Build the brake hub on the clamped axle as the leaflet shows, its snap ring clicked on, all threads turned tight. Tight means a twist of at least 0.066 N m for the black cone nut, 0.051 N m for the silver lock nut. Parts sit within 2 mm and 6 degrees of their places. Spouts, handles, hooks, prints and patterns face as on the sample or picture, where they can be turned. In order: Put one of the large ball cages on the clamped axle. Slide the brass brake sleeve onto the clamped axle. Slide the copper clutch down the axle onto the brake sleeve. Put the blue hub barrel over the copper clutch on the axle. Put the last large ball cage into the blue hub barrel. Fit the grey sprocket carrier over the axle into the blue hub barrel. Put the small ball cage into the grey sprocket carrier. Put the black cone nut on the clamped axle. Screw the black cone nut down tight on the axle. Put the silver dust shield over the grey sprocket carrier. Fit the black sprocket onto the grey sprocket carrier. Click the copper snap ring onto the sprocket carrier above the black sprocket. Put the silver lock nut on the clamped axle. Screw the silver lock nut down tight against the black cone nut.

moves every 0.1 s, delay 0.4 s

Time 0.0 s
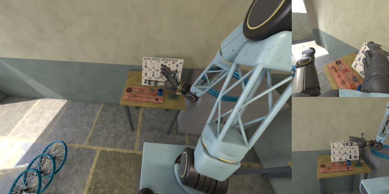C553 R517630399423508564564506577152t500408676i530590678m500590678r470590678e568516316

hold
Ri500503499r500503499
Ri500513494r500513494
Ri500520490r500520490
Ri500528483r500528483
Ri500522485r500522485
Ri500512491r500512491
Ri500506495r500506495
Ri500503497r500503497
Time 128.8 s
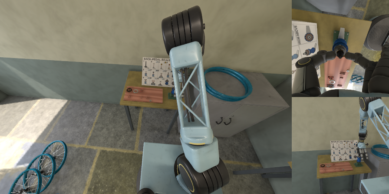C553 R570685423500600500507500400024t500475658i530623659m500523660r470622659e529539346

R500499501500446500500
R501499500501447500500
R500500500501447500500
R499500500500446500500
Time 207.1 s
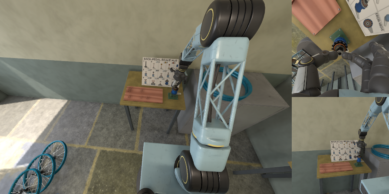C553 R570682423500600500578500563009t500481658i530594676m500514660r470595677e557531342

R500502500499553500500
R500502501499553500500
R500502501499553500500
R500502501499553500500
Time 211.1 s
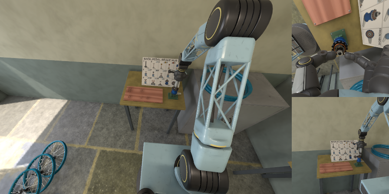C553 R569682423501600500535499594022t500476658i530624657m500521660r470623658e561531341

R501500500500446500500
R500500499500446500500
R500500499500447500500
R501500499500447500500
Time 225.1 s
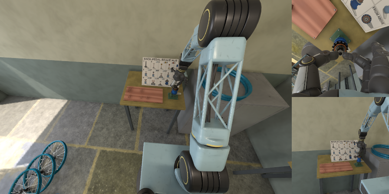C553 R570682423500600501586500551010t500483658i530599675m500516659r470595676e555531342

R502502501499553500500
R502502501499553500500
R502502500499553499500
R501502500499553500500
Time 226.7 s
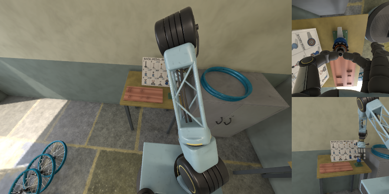C553 R569682423500600500479500402012t500483658i530599675m500517659r470595676e524540346

R500500500500492500500t500497500i500511493r500513493
R500499500500483499500i500515491r500517491
R501500499500468499500t500499500i500515490r500517490
R500499500500455500500i500513490m500501501r500516489
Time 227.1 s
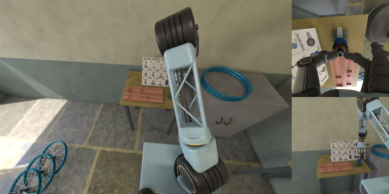C553 R569683423500600500479500402019t500478658i530599675m500520659r470595676e524540346

R501499500500448500500i500506495r500513490
R501499500500447500500i500507495r500510492
R500500500500447500500
R500500500500448500500i500505496r500503497
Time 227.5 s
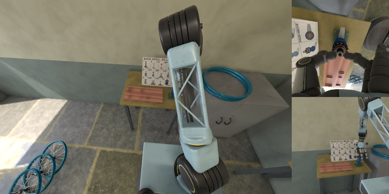C553 R570683423501600500510500401020t500477657i530614666m500520659r470612667e526539346

R501500500500448500500i500506494
R501499500501447500500
R500499500501447501500
R500500500500447501500i500503497
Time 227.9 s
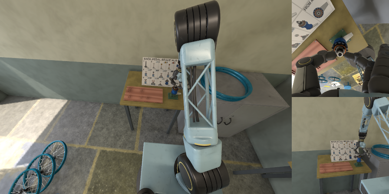C553 R570683423501600499575499434021t500476658i530619662m500521660r470623658e536535344

R500500500500448500500i500503497
R501499500500448500500i500503497
R500499500500447500500i500503497
R501500500500447500500i500503497
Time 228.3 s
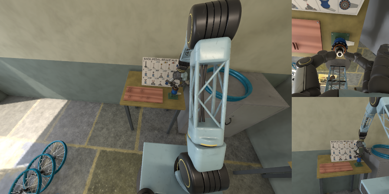C553 R570683423500600500600500501021t500476658i530620661m500521660r470624657e546533343

R500500500500447500500i500503497
R500500500500448500500
R500499500500448500500i500505496
R500500500500447500500
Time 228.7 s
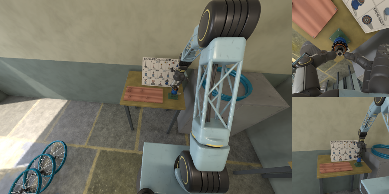C553 R570683423500600500573500569021t500476658i530618663m500521660r470625657e555532342

R500500500500447500500e529502497
R501500500500447500500i500505496
R501500500500448501500i500504496
R500500500500448500500
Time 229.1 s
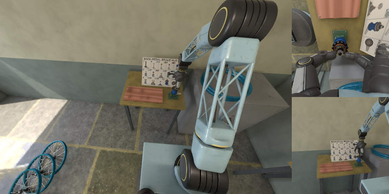C553 R569683423501600500508500600021t500476658i530617664m500521660r470625657e564531341

R500500500500448500500i500504496
R500500499500447500500
R500500499500447500500
R500500500500447500500
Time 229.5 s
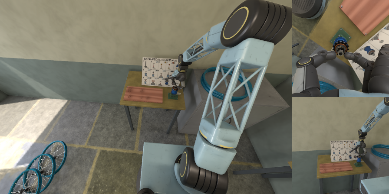C553 R569683423500600500438500579021t500476658i530621660m500521660r470625657e575533340

R500500500500453500500
R501500500500462500500
R500500500500476500500
R499500500500489500500
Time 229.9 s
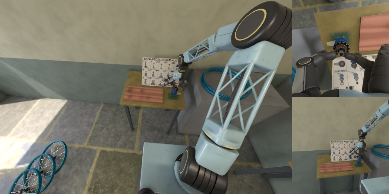C553 R569683423500600500401500516021t500476658i530621660m500521660r470625657e585535339

hold
Ri500503497m500499500
Rt500504500m500496500
Rt500505500m500495500
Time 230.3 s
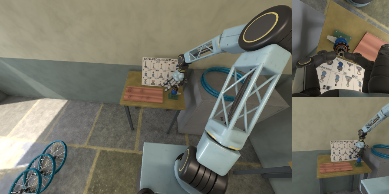C553 R569683423500600500405500470021t500476658i530621660m500521660r470625657e592537339

Ri500504496m500495500
Rt500504501m500500499
Rt500503500m500500499
R501500500t500503500
Rt500504500
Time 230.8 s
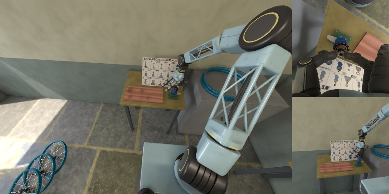C553 R569683423500600500405500469016t500479658i530620661m500519660r470625657e593537339

Rt500504500
Rt500504500
Rt500500499i500504496m500496499r500499501
Rt500501498i500502498m500494498r500495504
Ri500501499r500494505
Ri500501499r500494505
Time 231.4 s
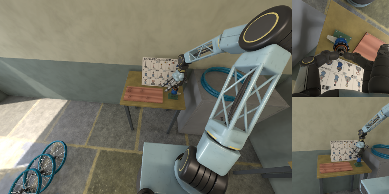C553 R569683423500600500405500470011t500485658i530620661m500519660r470625657e593537339

Ri500501499r500495504
Rt500502499r500495504
Ri500502498
hold
R500500500500503500500
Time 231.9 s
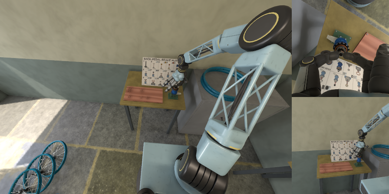C553 R569683423500600500405500469010t500484658i530617663m500518660r470619661e593537339

R500500500500513500500
R500500500500525500500
R500500500500538500500
R500500501500547500500
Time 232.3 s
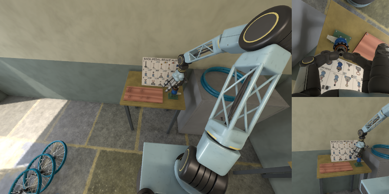C553 R569683423500600500405500470010t500484658i530614666m500518660r470614665e593537339

R500500501500552500500
R500501501500553500500i500504497m500495498r500498501
R501501501500553500500t500503498i500503497m500494497r500497502
R500501501500553501500t500504498i500502498m500493497r500496503
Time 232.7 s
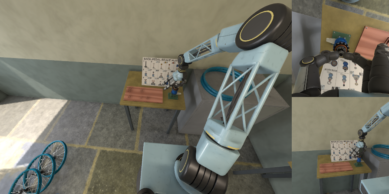C553 R569683423500600500400500500010t500484658i530614666m500517660r470614665e588536339

R500501500500553500500i500501499r500496503
R500501500500553500500t500506497i500502499m500492497r500495503
R500501501500553500500i500502498m500492496r500495503
R500501501500552500500
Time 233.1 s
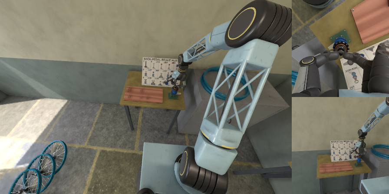C553 R569683423500600500426500567010t500484658i530615665m500517660r470613666e578533340

R501501501500553500500t500507496i500499501m500491495r500496502
R501501501500554500500t500508496i500493504m500490495r500495503
R501501501500554500500
R501501501500554500500t500509495i500495503m500489494r500495503
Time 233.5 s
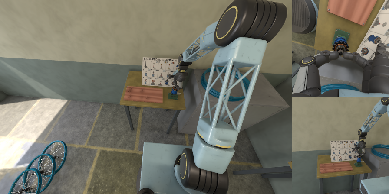C553 R570683423500600500491500600010t500484658i530613667m500516659r470607670e569532341

R501502501500553500500i500493504m500488494r500495502
R501502501500553500500i500492504r500495502
R501502501499553500500e480504504
R501502501499553500500i500494503r500497501
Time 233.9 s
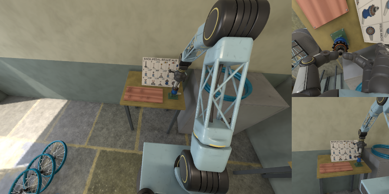C553 R570683423500600500561500579009t500483658i530607670m500516659r470603673e559531342

R501502501500553500500i500495502r500498501
R502502501500553500500
R502502501499553500500
R502502501499551500500
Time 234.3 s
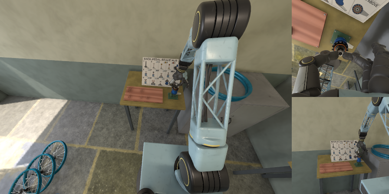C553 R569683423500600500599500517009t500483658i530600674m500516659r470597675e549532343

R502502501499545499500
R502502500500539500500
R502502500500532500500
R502502500499526500500
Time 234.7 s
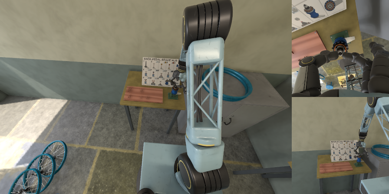C553 R569682423500600500584500446009t500483658i530595676m500516659r470595676e540534344

R502503500499521500500
R502503500499518500500
R502502499500516500500
R502503499499515500500
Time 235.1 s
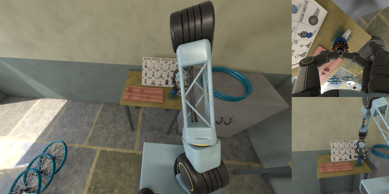C553 R569682423500600501541501409009t500483658i530595676m500516660r470595676e533536344

R502503499499515500500
R502503499499514500500
R502503499500513500500
R501503499500512500500
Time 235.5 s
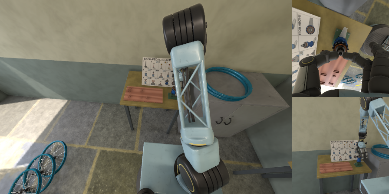C553 R569682423500600500515500401009t500483658i530595676m500516660r470595676e528538345

hold
R500500500500498500500
hold
Rt500510494
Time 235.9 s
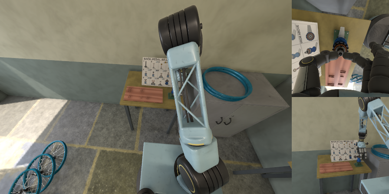C553 R569682423500600500496500400010t500483658i530595676m500517660r470595676e526539346

hold
hold
R501501499500502500500
R501501499500504500500
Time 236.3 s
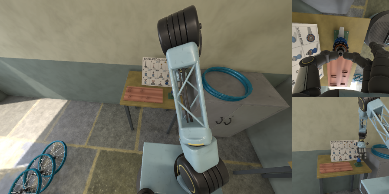C553 R569682423500600500493500400011t500483658i530595676m500517660r470595676e525539345

R501501499500504500500
hold
hold
Rt500508495m500490495
Rt500503499m500496499
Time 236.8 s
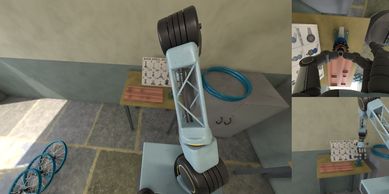C553 R569682423500600500491500400011t500483658i530595676m500517660r470595676e525539346

Rt500499500m500501500
hold
Rt500499500
Rt500498500m500502500
Rt500496500m500504500
Rt500496500m500503500
Ri500502499m500501500r500502499
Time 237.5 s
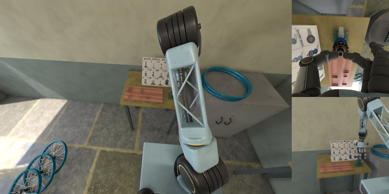C553 R570682423500600500489500401012t500482658i530595676m500518660r470595676e525539346

Rt500498500i500514493r500514492
Ri500520489r500517491
Ri500517490r500516490
Ri500515489r500514491
Ri500512491r500512491
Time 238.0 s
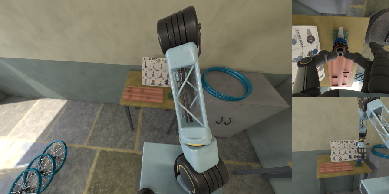C553 R570683423500600500489500401019t500479658i530595676m500521660r470595676e525539346

Ri500509493r500509493
Rr500506495
R500497500t500496500m500503500
R500492500t500494500i500501499m500505500
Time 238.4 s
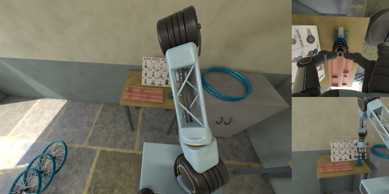C553 R570683423500600500489500401019t500478658i530615665m500520660r470614665e525539346

R500483499t500497500m500503500
R500474496t500495500m500504500
R499466490t500493500m500507500
R498460483t500490500m500510500
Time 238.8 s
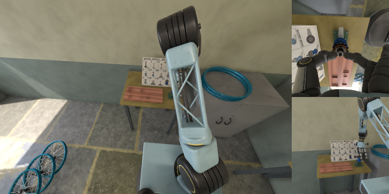C553 R570682423500600500489500401020t500477658i530624658m500521660r470624657e525539345

R498456478
R498455476
R498459477t500497500
R498465481
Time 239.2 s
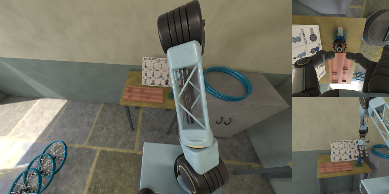C553 R569673421500600501489501401032t500471658i530624657m500526660r470625657e525534340

R499474486
R499483491
R500491495
R499496498
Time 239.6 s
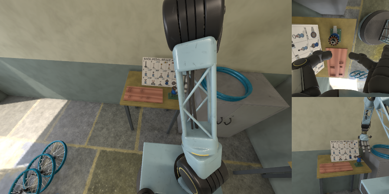C553 R568656413500600501489501401047t500464658i530624657m500534660r470625657e526523325

hold
hold
hold
hold
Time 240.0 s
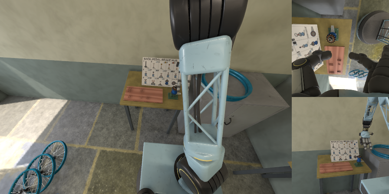C553 R568648408500600501489501401048t500463658i530624657m500534660r470625657e527518318

hold
hold
hold
hold
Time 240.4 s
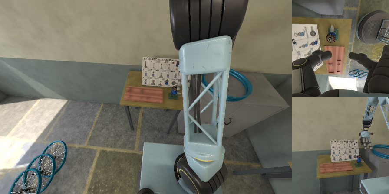C553 R568647408500600500489500401048t500463658i530624657m500534660r470625657e527518317

hold
hold
hold
hold
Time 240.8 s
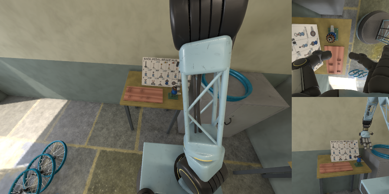C553 R568647408500600500489500401048t500463658i530624657m500534660r470625657e527518318

done
